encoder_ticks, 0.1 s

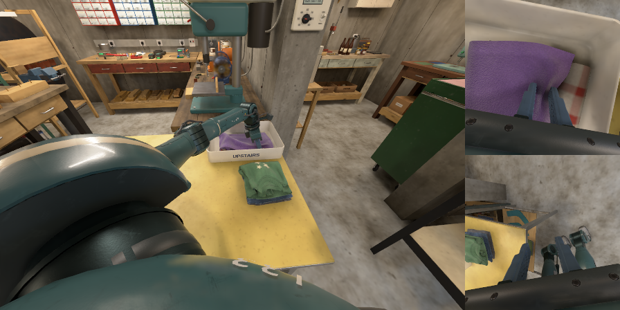R joints 71 76 -61 139 -89 79 85, 341 -211 1018, 23 29 -93, -35 -87 -36, 42. L joints 61 38 -48 43 -110 72 -49, 634 409 851, 29 -18 -94, -67 -74 -7, 22. Torso joints 404. Base. Head 45 41. Camera 89 59 1340, 54 53 -66, 70 -71 0
2853,2911,1351,3632,1032,2942,3021,42,2738,2486,1507,2534,798,2867,1494,22,404,0,0,2048,2556,2517

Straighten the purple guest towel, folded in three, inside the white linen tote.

2853,2910,1351,3632,1032,2943,3021,42,2746,2480,1505,2516,797,2867,1483,19,404,0,0,2048,2555,2518
